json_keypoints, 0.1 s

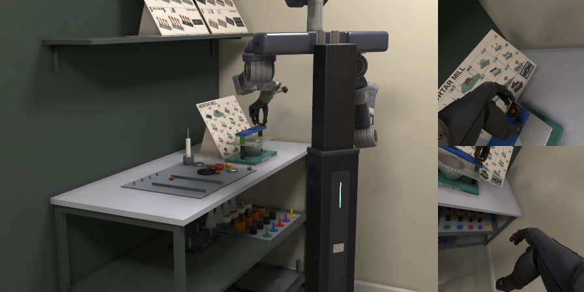R 354 -399 151, 0 0 -100, 100 0 0, 84, tips 15 -3 124, 23 96 125, 7 96 125, -10 40 66, -22 39 60. L 671 -81 162, 0 0 -100, -98 -20 0, 46, tips 15 -16 124, 24 -77 126, 6 -77 125, -10 -41 66, -22 -39 60. Base. Camera -1967 1197 644, 91 -36 -20, -37 -93 -1
{"right": {"points": [354.4, -399.2, 271.2, 302.5, -399.0, 151.2, 406.4, -399.2, 151.2], "thumb": [15.3, -2.5, 124.2], "index": [23.4, 96.5, 125.3], "middle": [6.6, 96.3, 125.2], "ring": [-10.0, 40.4, 65.6], "little": [-21.6, 38.7, 59.7]}, "left": {"points": [670.5, -81.0, 282.4, 638.0, -87.3, 162.4, 703.2, -74.4, 162.4], "thumb": [14.6, -16.0, 124.4], "index": [24.0, -77.4, 125.6], "middle": [6.0, -77.4, 125.1], "ring": [-9.6, -40.7, 66.2], "little": [-21.6, -39.0, 59.8]}, "base": [0.0, 0.0, 0.000]}

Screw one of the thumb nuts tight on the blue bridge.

{"right": {"points": [354.4, -398.6, 271.3, 302.4, -398.7, 151.3, 406.5, -398.9, 151.3], "thumb": [15.1, -3.1, 124.3], "index": [23.4, 97.1, 125.3], "middle": [6.5, 96.1, 125.3], "ring": [-10.1, 40.4, 65.6], "little": [-21.3, 38.6, 59.8]}, "left": {"points": [672.7, -80.3, 282.5, 644.9, -85.7, 162.5, 700.6, -74.6, 162.5], "thumb": [14.6, -24.0, 124.4], "index": [24.0, -68.4, 125.6], "middle": [6.0, -69.4, 125.1], "ring": [-9.6, -40.7, 66.3], "little": [-21.5, -39.0, 59.9]}, "base": [0.2, 0.1, 0.000]}
